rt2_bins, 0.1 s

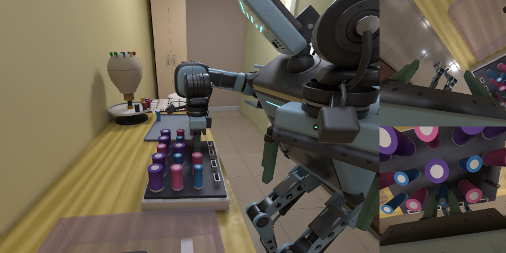R 457 -43 104, 1 0 -100, -21 -98 0, 24. L 402 331 219, 1 0 -100, 47 -88 0, 110. Base. Camera 619 498 414, -23 -90 -38, -97 26 -2

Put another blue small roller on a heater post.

0 128 129 129 128 128 128 176 128 128 128 128 128 128 0 128 128 128
